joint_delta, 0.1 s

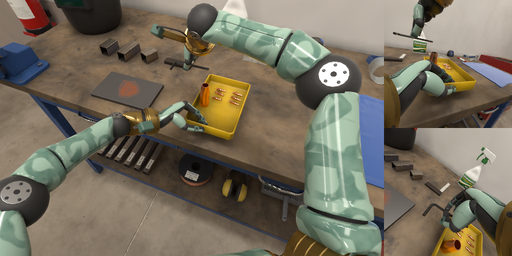R joints 127 27 55 68 93 65 -97, 559 -200 1028, 18 22 -96, 77 -64 -1, 0, tips 15 30 90, 16 44 91, 6 37 55. L joints 95 -2 60 54 24 -38 -40, 414 -180 954, -55 -69 -47, -71 68 -18, 0, tips 12 -30 104, 17 -43 105, 3 -42 104. Torso joints 629. Camera 128 -31 1362, 56 -24 -79, -39 -92 0

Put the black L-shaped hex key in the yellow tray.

R562620510633503486423500t500504499i500495498m500500500 L500501500500500500500499t500495499i500505498m500501500
